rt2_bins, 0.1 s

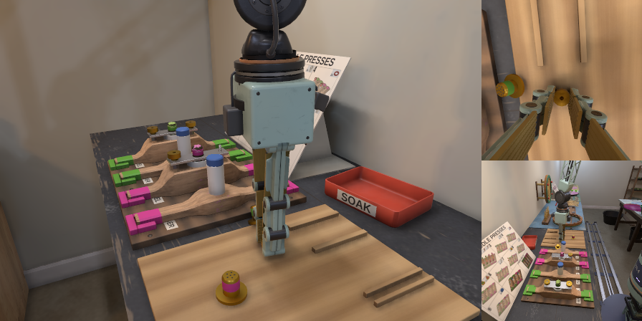R 622 -301 23, 0 0 -100, -22 -98 0, 25. Camera 398 -697 329, 38 85 -37, 90 -42 -3

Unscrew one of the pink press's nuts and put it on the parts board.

0 128 128 128 128 128 128 196
